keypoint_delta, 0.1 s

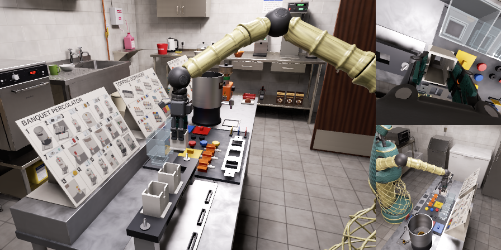R -33 435 976, 0 100 0, 23 0 97, 51. Base. Camera 614, 0 38 93, 100 0 0

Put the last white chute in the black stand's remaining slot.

R501468487510500509490500489 B500500500
